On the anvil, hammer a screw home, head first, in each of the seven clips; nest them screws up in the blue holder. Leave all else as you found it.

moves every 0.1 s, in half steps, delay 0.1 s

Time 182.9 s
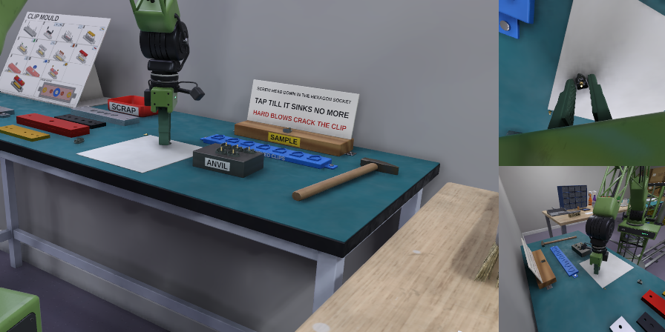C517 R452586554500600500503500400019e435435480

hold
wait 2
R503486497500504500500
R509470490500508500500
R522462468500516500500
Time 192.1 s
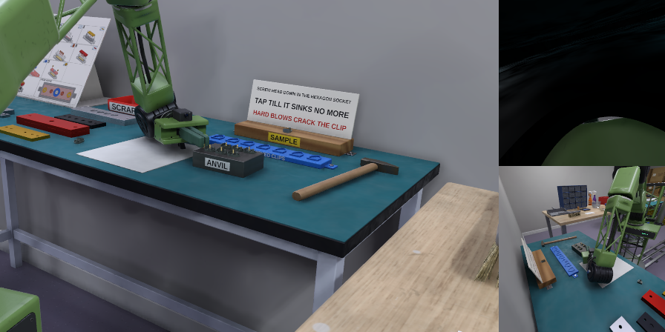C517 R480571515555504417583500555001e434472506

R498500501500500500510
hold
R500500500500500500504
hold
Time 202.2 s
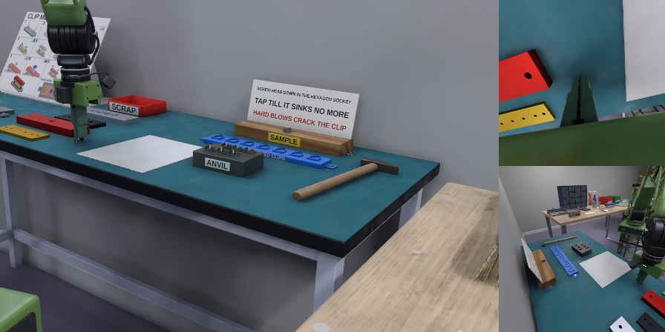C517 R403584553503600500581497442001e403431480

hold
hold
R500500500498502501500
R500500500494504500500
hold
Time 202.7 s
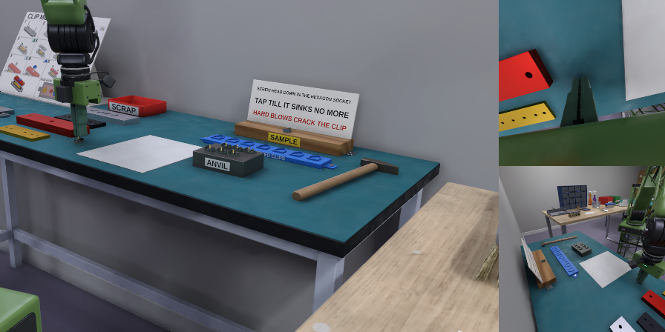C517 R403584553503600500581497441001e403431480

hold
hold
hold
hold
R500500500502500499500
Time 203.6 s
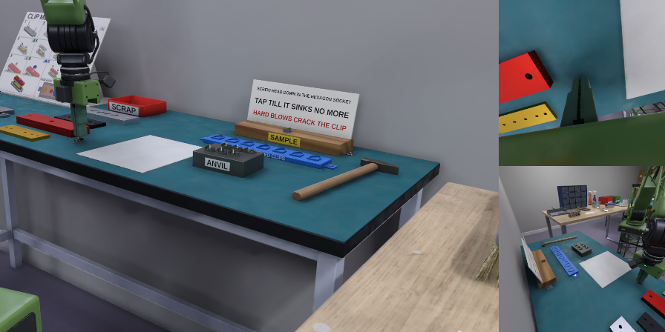C517 R403584553504600499580496440001e403431480

hold
hold
R500504500
R500506500
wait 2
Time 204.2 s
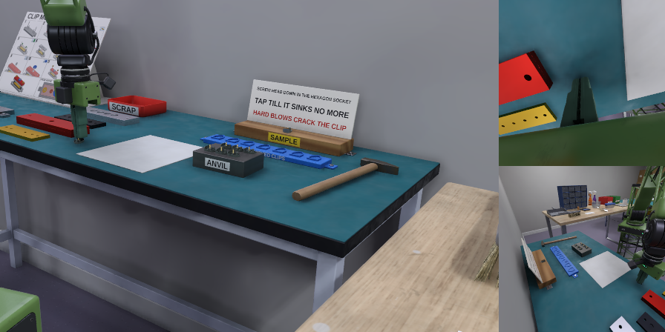C517 R403585553504600499580496440001e403432481

hold
R500500500500500500510
hold
R500500500500500500504
hold
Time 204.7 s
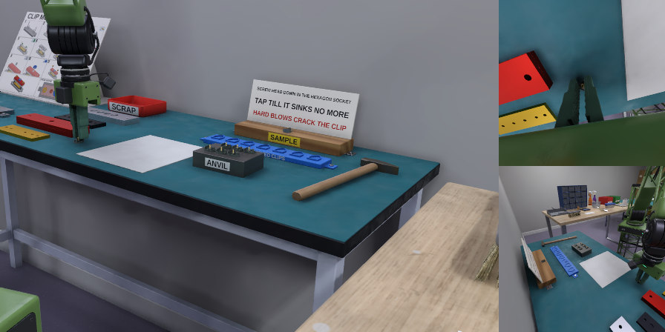C517 R403585553504600499580496440016e403432481

hold
hold
hold
hold
R500496500500500500519
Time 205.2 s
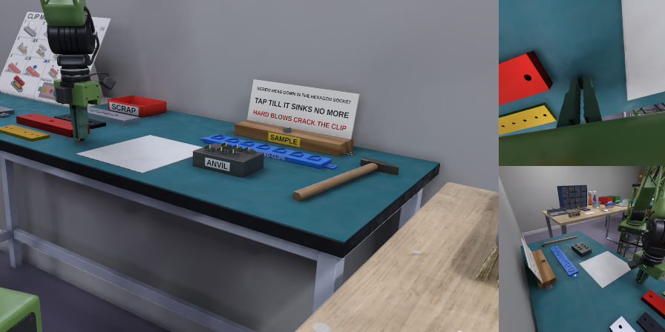C517 R403585553504600499580496440008e403432481

R500492500500496500500
R497494499501478504500
R494498496501458508500
R495504493500448506500
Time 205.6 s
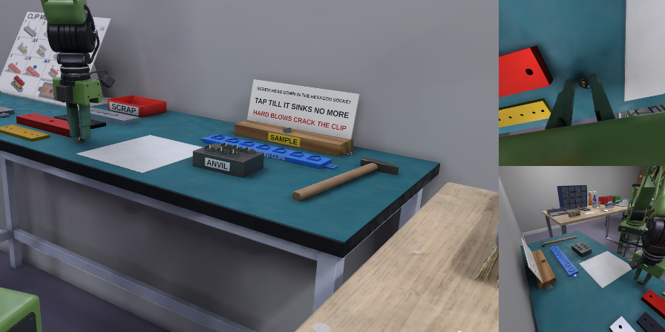C517 R402584553502600500586498449027e403431480

R495508493499450503500
R497510497500470500500
R499510498500490500490
R500508500
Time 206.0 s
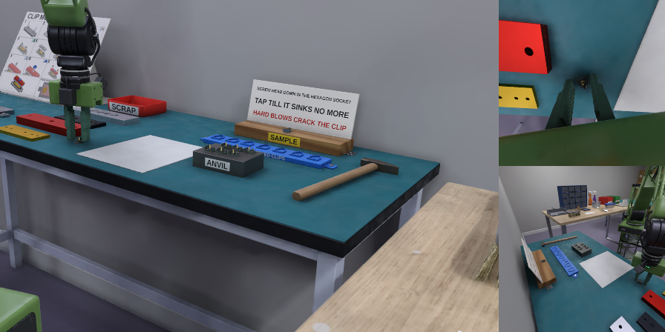C517 R402585552500600500597500476027e403431480

hold
hold
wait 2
R506488498500498500500
R515474494500492500500
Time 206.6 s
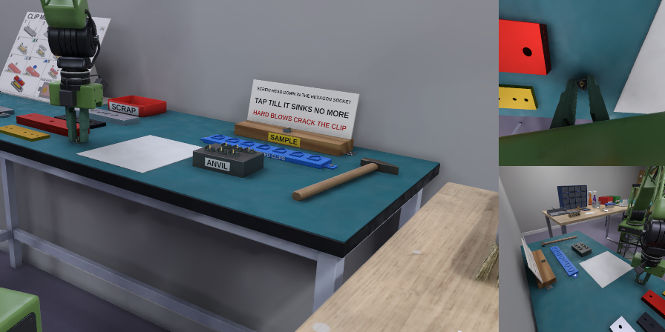C517 R402586552500600500597500476019e403432481

R540468487500480500500
R567472480500468500500
R586476473500462500500
R593478470500460500500
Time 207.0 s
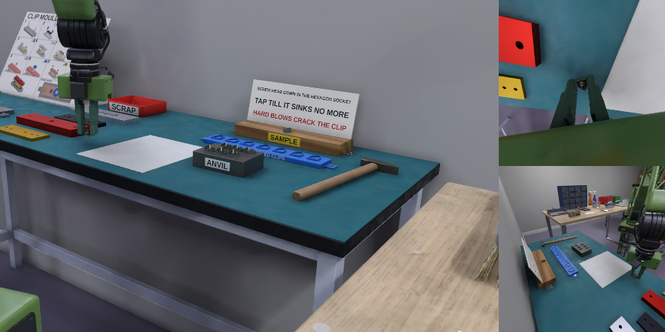C517 R410580549500600500600500490019e409427476

R596484471500458500500
R598486470500458500500
R598486470500458500500
R598488470500456500500
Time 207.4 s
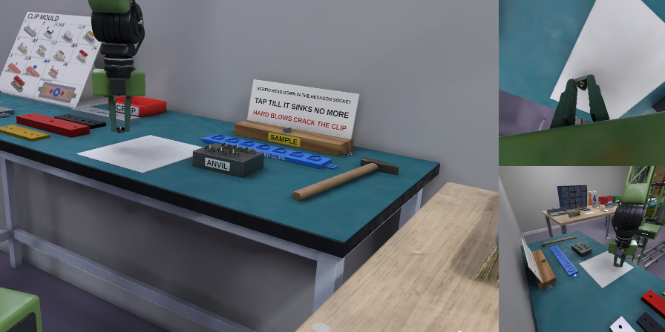C517 R431576543500600500598500521019e422423471

R597490469499456498500
R597490469499458498500
R598492470500458500500
R598494470500458500500
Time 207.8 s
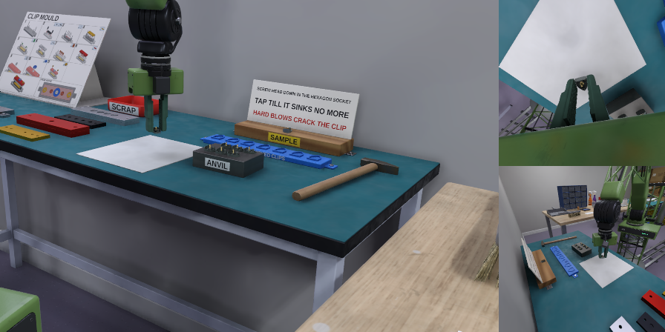C517 R452574536500600500585500552019e435420465

R598498470499458498500
R594500472499458498500
R580506475500464500500
R563512479500472500500
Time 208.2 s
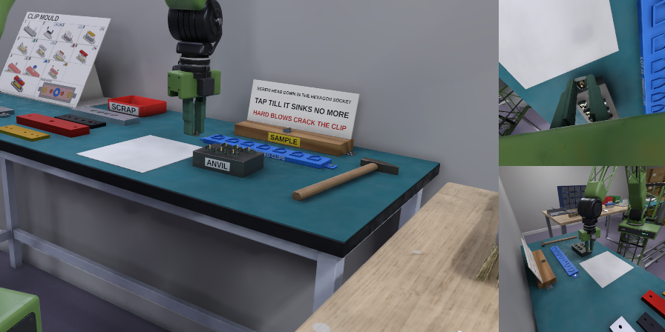C517 R474573529500600500565500576019e448420461

R538520488499482498500
R518522496499492498508
R504516499500496500500
hold
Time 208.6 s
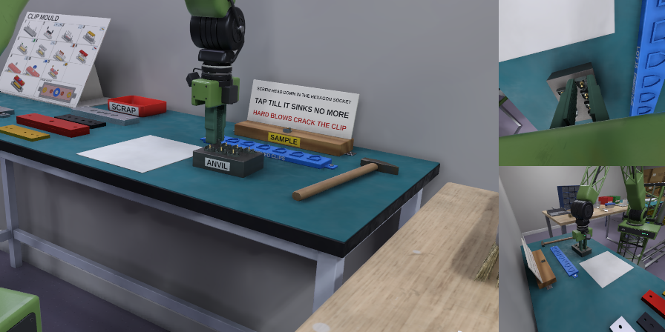C517 R483577526500600500553500585019e454422461

hold
hold
hold
hold
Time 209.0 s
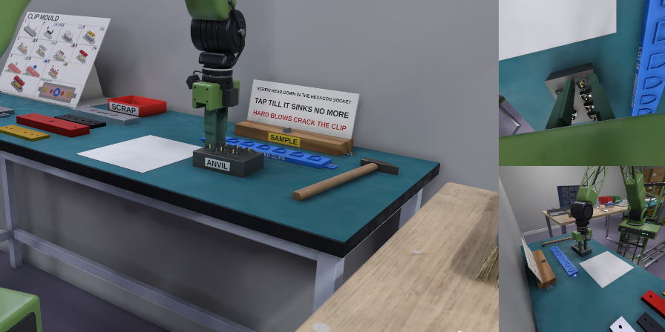C517 R483578526500600500552500586027e454423462

hold
R500482500
R500464500
R500460500
R500470500
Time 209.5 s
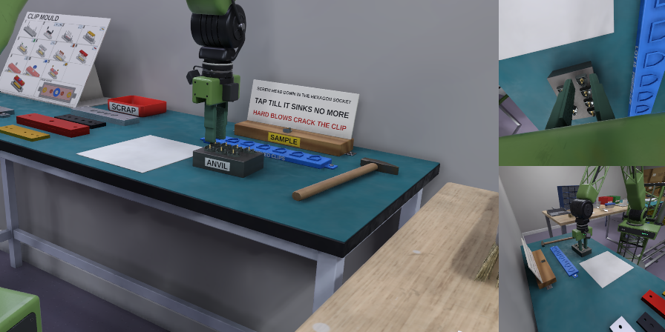C517 R483574526500600500552500585027e453421459

R500482500
hold
hold
hold
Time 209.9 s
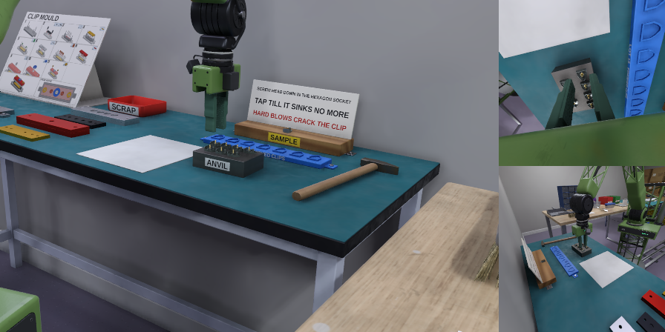C517 R483569526500600500552500585027e452419457

B500500499
B500500489
B500500472
B500500455
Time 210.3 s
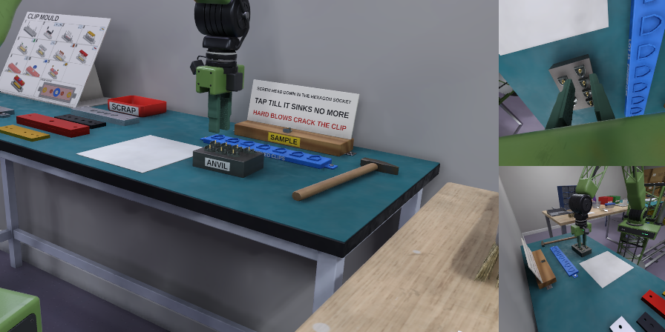C517 R487569524500600500554500584027e454419457

B500500447
B500500447
B500500456
B500500472
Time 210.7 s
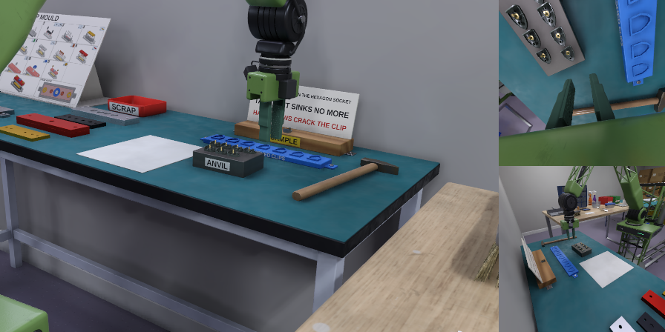C517 R515569509500600500566500575027e471419448

hold
hold
hold
hold
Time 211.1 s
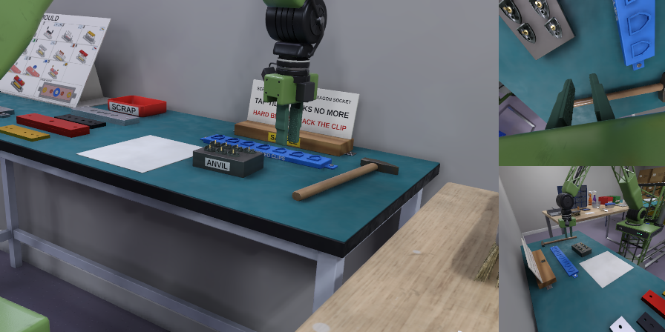C517 R520569506500600500568500573027e476419444

hold
R514502503498514501500
R530504507498530504500
R545508512496544505500
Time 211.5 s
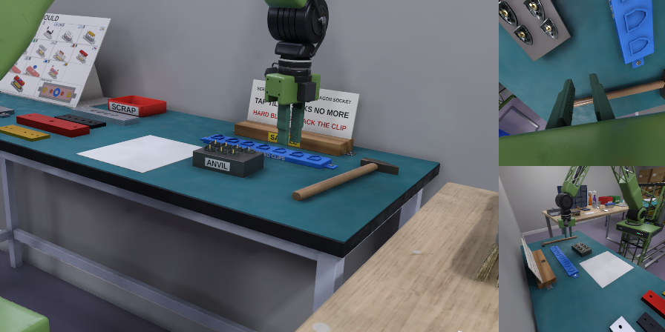C517 R522570506499600499574501568027e476419445

R553508514494552506500
R560510517495558508500
R563512517498560508500
R560512517498560508500
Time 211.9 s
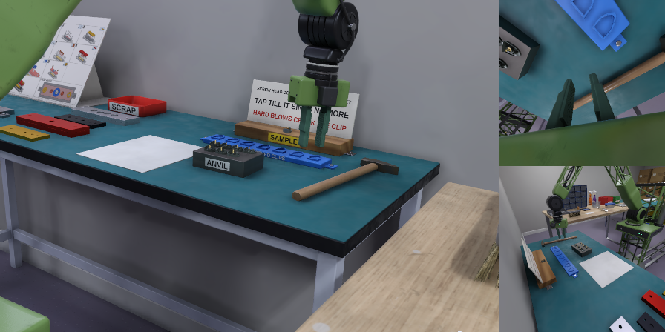C517 R534572509493600497594508533027e485426447

R560512517498560508500
R561512518501560509500
R561512518503558508500
R559514519503558508500
